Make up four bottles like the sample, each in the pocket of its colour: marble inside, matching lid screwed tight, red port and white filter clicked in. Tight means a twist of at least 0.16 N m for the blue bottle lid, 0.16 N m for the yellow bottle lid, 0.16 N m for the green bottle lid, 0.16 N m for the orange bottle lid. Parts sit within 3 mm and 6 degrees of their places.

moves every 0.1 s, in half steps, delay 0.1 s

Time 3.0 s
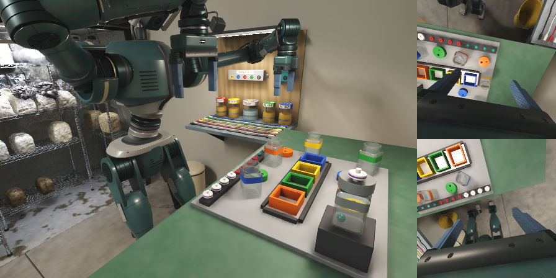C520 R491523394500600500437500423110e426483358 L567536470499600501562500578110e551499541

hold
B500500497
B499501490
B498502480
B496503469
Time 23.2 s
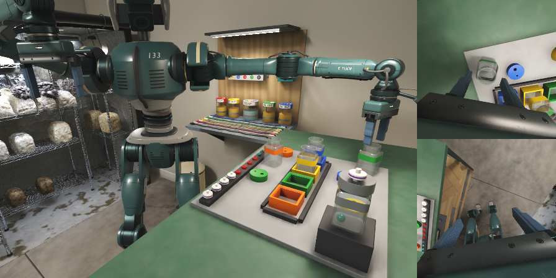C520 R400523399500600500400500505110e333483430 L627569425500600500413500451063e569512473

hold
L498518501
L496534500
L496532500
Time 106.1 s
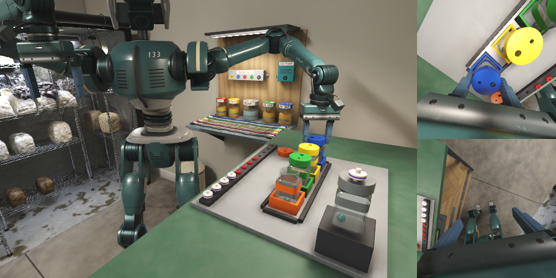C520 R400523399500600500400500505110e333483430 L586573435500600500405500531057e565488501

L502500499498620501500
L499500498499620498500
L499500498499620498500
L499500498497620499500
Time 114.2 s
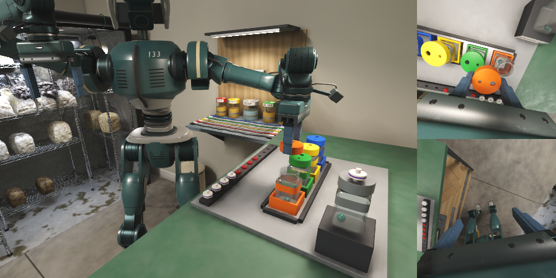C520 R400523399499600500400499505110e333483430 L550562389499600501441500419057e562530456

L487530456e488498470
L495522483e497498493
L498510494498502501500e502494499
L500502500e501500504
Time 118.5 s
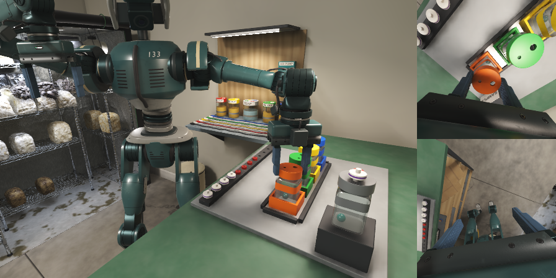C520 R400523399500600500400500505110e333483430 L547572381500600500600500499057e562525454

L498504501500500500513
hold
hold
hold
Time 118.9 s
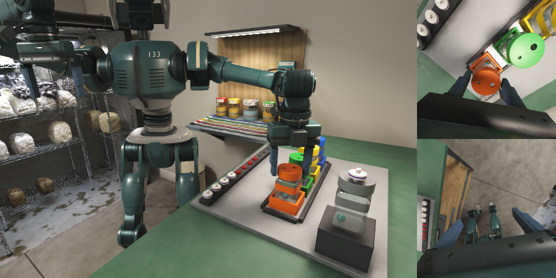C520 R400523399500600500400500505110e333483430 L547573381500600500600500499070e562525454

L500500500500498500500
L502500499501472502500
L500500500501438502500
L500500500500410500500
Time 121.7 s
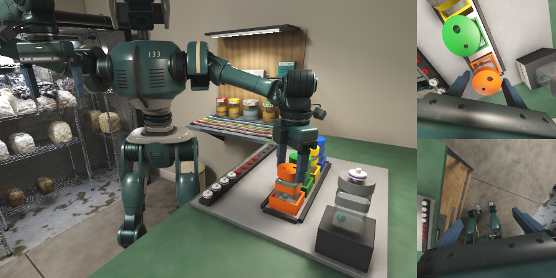C520 R400523399500600500400500505110e333483430 L547572381500600500547500412070e559534453

L500500500500408500481
L500500500501440502500
L500500500501474502500
hold
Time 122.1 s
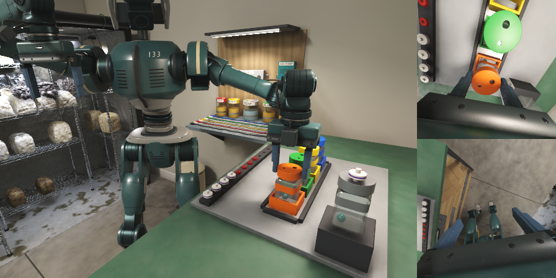C520 R400523399500600500400500505110e333483430 L547572381500600500587500450057e559535453

L500500500500502500500
L500500500500528500500
L500502500499562498500
L500502500499592498500
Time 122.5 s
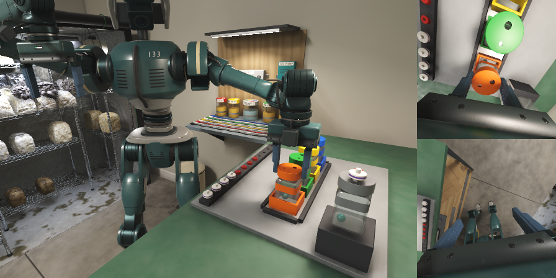C520 R400523399500600500400500505110e333483430 L547572381500600500580500439057e559534453

L498502501501610497500
L500502500501618497500
L500502500500620500500
L500502500500620500500
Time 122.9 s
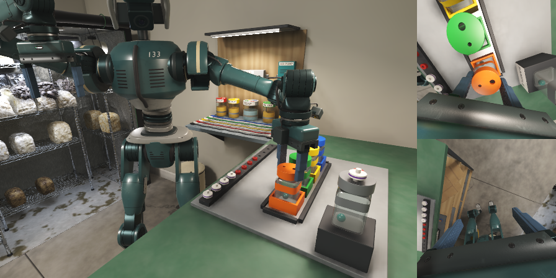C520 R400523399500600500400500505110e333483430 L547572381500600500514500401057e560532453

L498502501499620498500
L499502503499620498500
L499502503499622498500
L501504502499620498500
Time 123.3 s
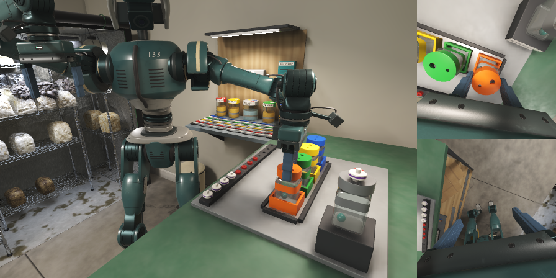C520 R400523399500600500400500505110e333483430 L547572381500600500426500432057e561530454

L500504500501620497500
L500504500502620499500
L501504502500622500500
L501504502499620498500
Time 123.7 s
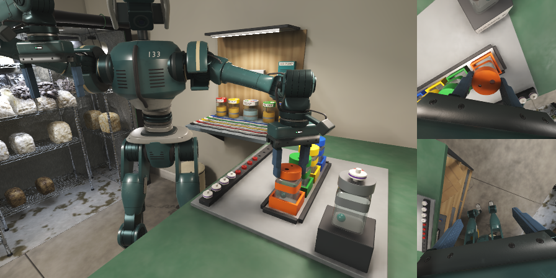C520 R400523399500600500400500505110e333483430 L547573381500600500400500501057e561529453

L501504502499620498500
L501504502499622498500
L503504501499620498500
L503504501499620498500
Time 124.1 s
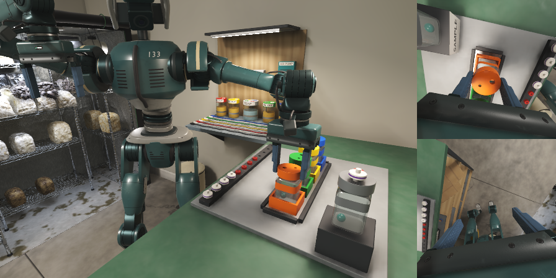C520 R400523399500600500400500505110e333483430 L547573381500600500444500583057e562527454

L502504499499620498500
L500504500499620498500
L500504500499622498500
L502504499499622498500
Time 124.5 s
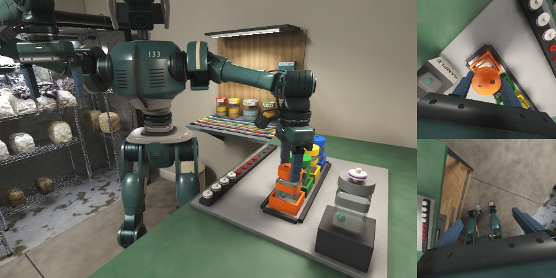C520 R400523399500600500400500505110e333483430 L547573381500600500517500599057e562526454

L502504499500620500500
L502504499500620500500
L502504499499620498500
L500504500499610498500
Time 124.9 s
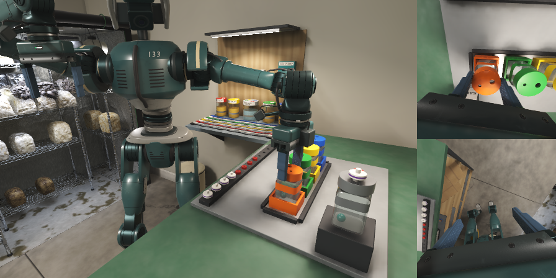C520 R400523399500600500400500505110e333483430 L547573381500600500591500542057e562525454

L500502500500594500500
L500502500500564500504
hold
hold
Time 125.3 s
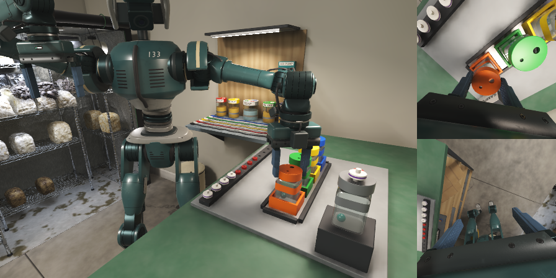C520 R400523399500600500400500505110e333483430 L547573381500600500600500500058e562525454

L499502498500504500500
hold
hold
L499502498500504500513
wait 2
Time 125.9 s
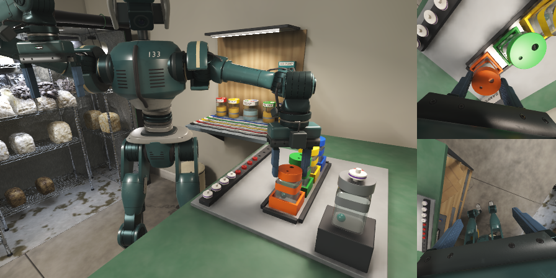C520 R400523399500600500400500505110e333483430 L547574381500600500600500498068e562525454

hold
L500492500
L500476500
L500464504500498500500
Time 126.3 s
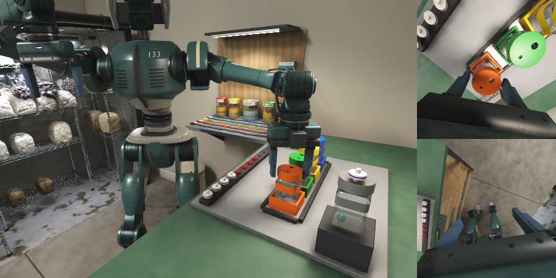C520 R400523399500600500400499505110e333483430 L547572381500600500600500497070e562525453

L496464512500494500500
L489472526500478500500
L480482547500446500500
L473492569501416502500
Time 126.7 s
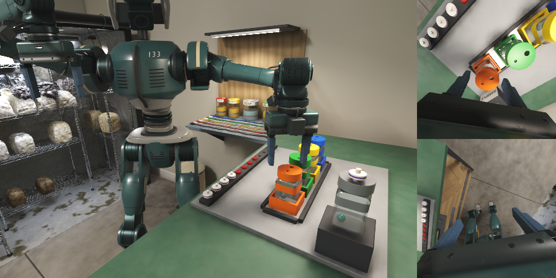C520 R400523399500600500400500505110e333483430 L544565388501600500597499524070e564522457

L466500582501396502500
L463506587501388502462
L462512590501384502500
L463518587501384502500
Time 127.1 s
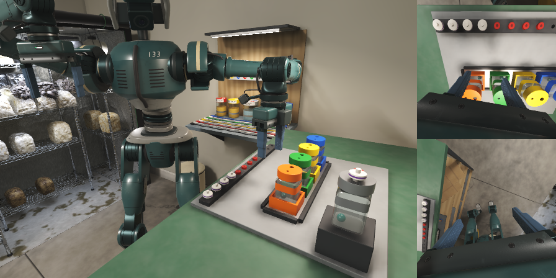C520 R400523399500600500400500505110e333483430 L537566404501600500560500580059e569513472

L463524587501384504500
L465532585501384504500
L465542580501384502500
L469554570501386502500
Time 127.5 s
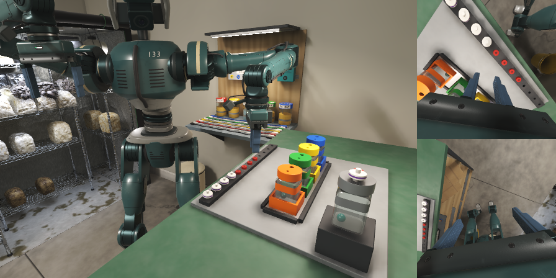C520 R400523399500600500400500505110e333483430 L529574423501600500471500596032e569501483

L477564556501392502500
L483564539501404502500
L491552521501428502500
L497534508501454502500
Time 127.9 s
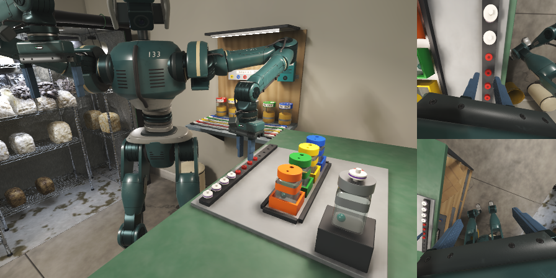C520 R400523399500600500400500505110e333483430 L526585430500600500424500565032e569499484

L501516502500478500500
hold
L500500500
hold
L500506500
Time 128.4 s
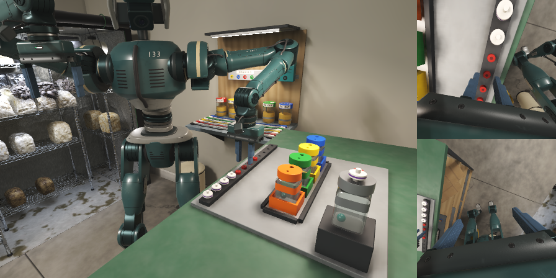C520 R400523399500600500400500505110e333483430 L526587430500600500418500558032e569500483

L500520500
L498530501
L498526501
L500516500
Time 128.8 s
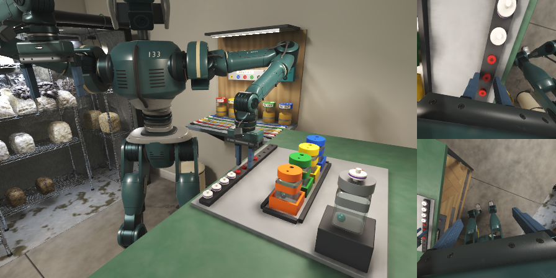C520 R400523399500600500400500505110e333483430 L526592431500600500418500558032e569503481

L502508499
L500504500
hold
L500502500500500500477
hold
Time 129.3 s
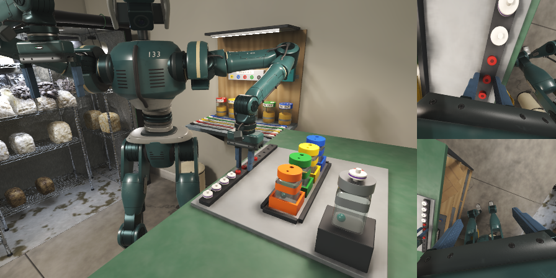C520 R400523399500600500400500505110e333483430 L526593431500600500418500558031e570503481

hold
hold
hold
hold
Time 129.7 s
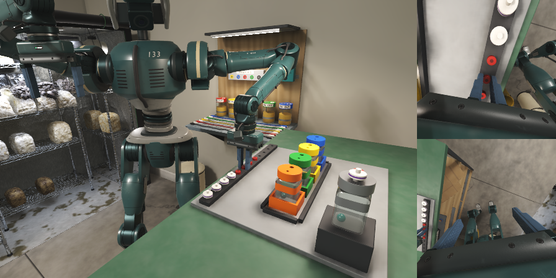C520 R400523399500600500400500505110e333483430 L526593431500600500418500558016e570503481

L502496499
L504480499
L514462497
L536446492
L558436488e491456542
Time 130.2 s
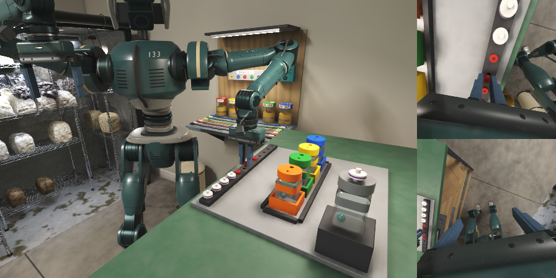C520 R400523399500600500400500505110e333483430 L530586430500600500418500558016e569498484

L577434483
L587436481
L593440479
L594444478
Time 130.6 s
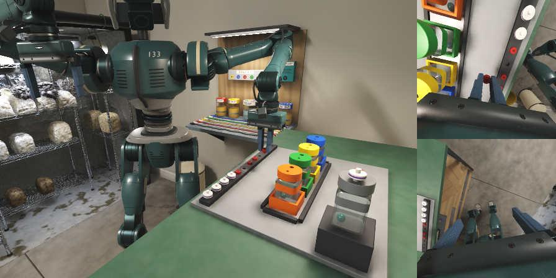C520 R400523399500600500400500505110e333483430 L549571425500600500418500558016e567490493

L598448477
L598454477
L593464479
L579478482
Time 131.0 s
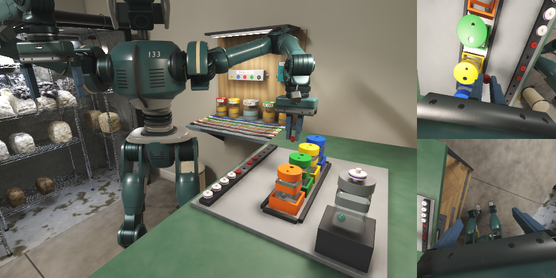C520 R400523399500600500400500505110e333483430 L569562421499600500418500558016e566489494

L556498489
L534508493
L514508497
hold
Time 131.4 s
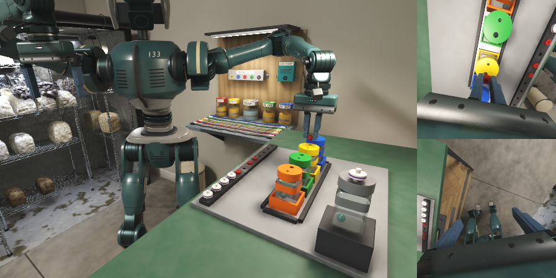C520 R400523399500600500400500505110e333483430 L575563420500600500418500558016e567491492

hold
hold
L501510502
L499520503
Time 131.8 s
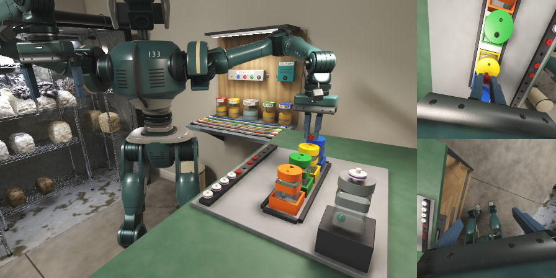C520 R400523399500600500400500505110e333483430 L575563420500600500418500558016e567491492

L499524503
L500520500
L500524500
L500530500
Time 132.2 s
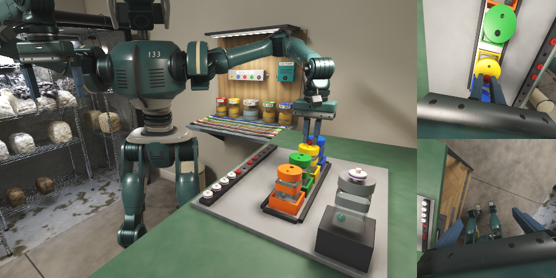C520 R400523399500600500400500505110e333483430 L575568420500600500418500558016e567492491

L500532500
L500540500
L500544500
hold
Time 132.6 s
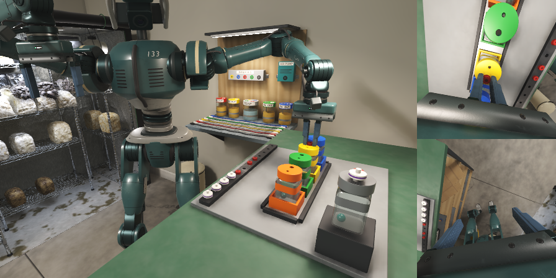C520 R400523399500600500400500505110e333483430 L575568420501600500418501557016e567492491

L499530498
L499514498
L500502500
L500492500e500502504
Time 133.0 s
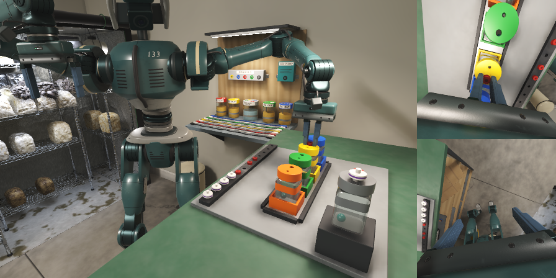C520 R400523399500600500400500505110e333483430 L575568420500600500418500558016e567492491

L498490501e500504506
hold
L500496500
L500498500
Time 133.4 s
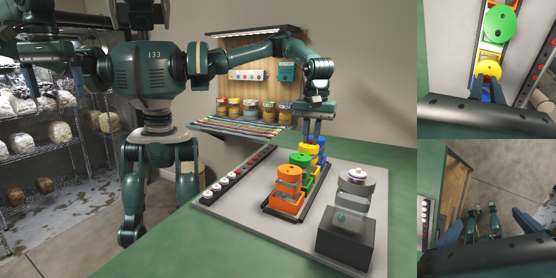C520 R400523399500600500400500505110e333483430 L575567420500600500418500558016e567492492

hold
hold
hold
L500504500
L500510500500500500513
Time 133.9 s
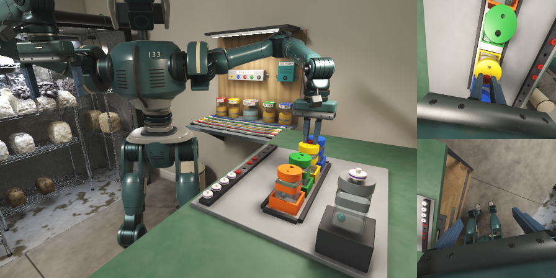C520 R400523399500600500400500505110e333483430 L575567420500600500418500558016e567492492

hold
hold
hold
hold
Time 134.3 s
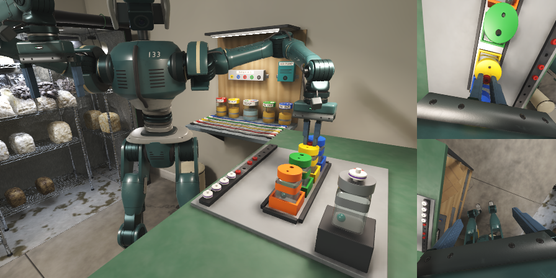C520 R400523399500600500400500505110e333483430 L575568420500600500418500558016e567492492

hold
hold
hold
L500498500
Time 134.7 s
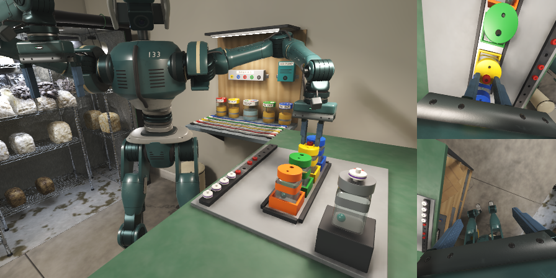C520 R400523399500600500400500505110e333483430 L575568420500600500418500558029e567492492

L498486501
L493472505
L479470517
L460478531
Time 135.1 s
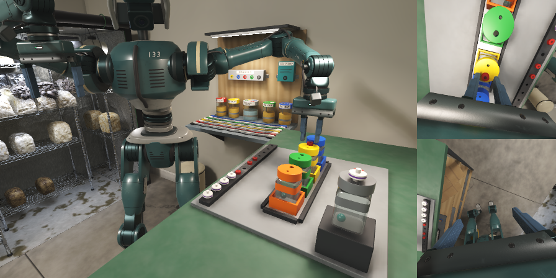C520 R400523399499600500400499505110e333483430 L573564421500600500418500558029e567490494

L438500546
L423520556501500502503
L419536562
L421546561
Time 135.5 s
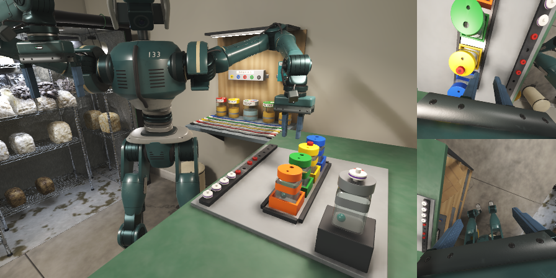C520 R400523399500600500400499505110e333483430 L557568434500600500418500558032e563483501

L424554558
L427558554
L434562550
L446560543e508512486
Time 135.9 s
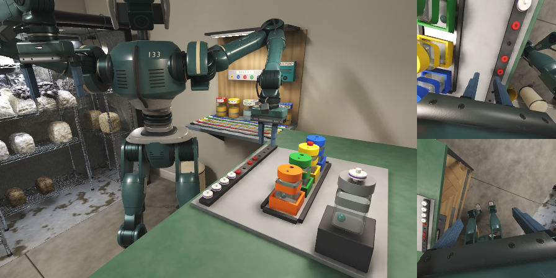C520 R400523399500600500400500505110e333483430 L544579444500600500418500558032e561480502

L462550530
L478538515
L491522506
L498508501
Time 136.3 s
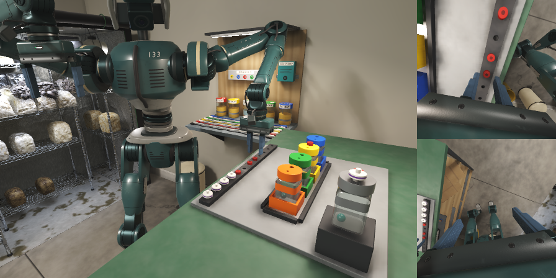C520 R400523399500600500400500505110e333483430 L538587448500600500418500558032e563484499

hold
hold
L503516501
L504530500
L503530501
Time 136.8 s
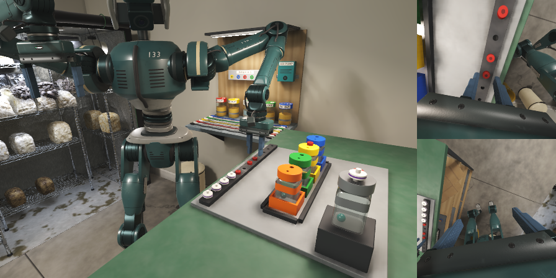C520 R400523399500600500400500505110e333483430 L539590448500600500418500558032e564485498

L500520500
L500510500
L500506500
hold
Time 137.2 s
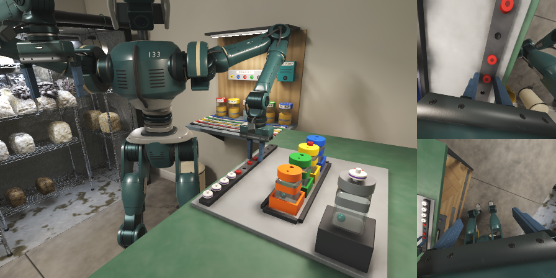C520 R400523399500600500400500505110e333483430 L539593448500600500418500558032e565487496

L500502500500502500477
hold
L500502500500500500500
hold
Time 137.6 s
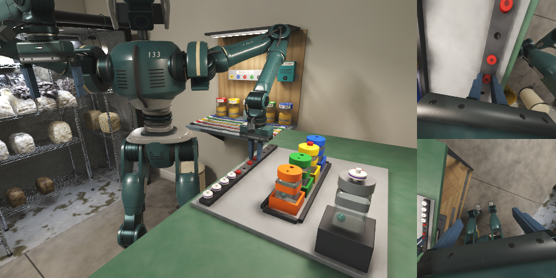C520 R400523399500600500400500505110e333483430 L539593448500600500419500558016e565487496

hold
hold
L502494499500500500493
L504478499
L517458495
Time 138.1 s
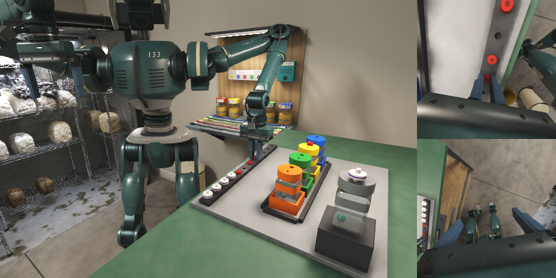C520 R401523399499600500400499505110e333483430 L539590448500600500419500558015e565486497

L542444492
L564436488
L580434484e477474539
L590436482e483488534
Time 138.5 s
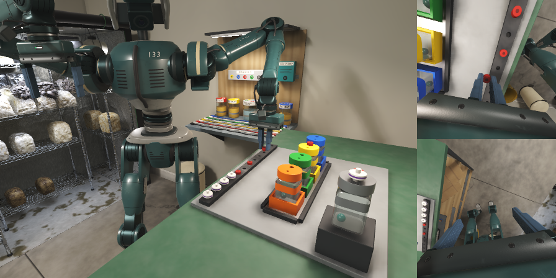C520 R400523399500600500400500505110e333483430 L551578446500600500418500558015e560478505

L593440481
L598444481
L600448480
L598456481
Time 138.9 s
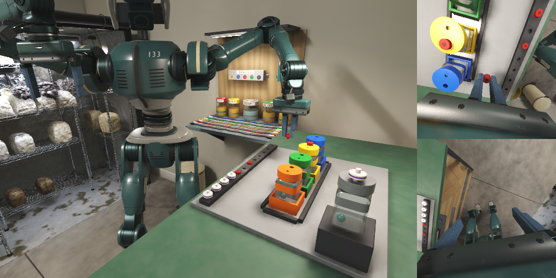C520 R400523399500600500400500505110e333483430 L573565441499600500418500558015e559478508

L591466481
L576482485
L552500490
L530510495
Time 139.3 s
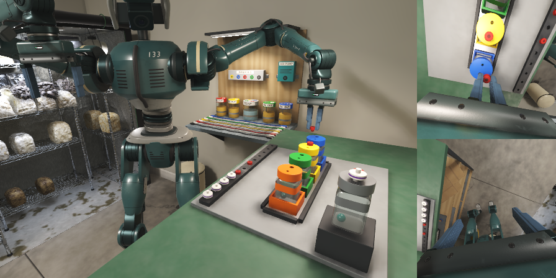C520 R400523399500600500400500505110e333483430 L586562439499600500419499558015e561481504

hold
hold
hold
hold
